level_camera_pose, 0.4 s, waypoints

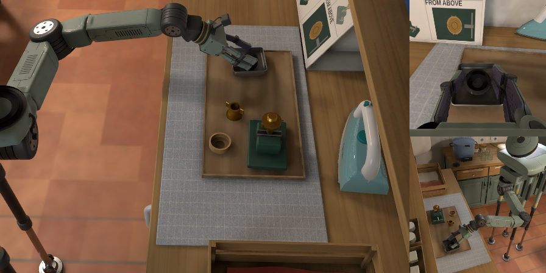R 135 1048 1108, 84 54 6, 7 0 -100, 60. Base. Camera 1101, 1 79 61, 100 -1 0
R534762527584554506507500400060 B500500500

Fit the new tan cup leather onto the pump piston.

R529752513584555506507500400073
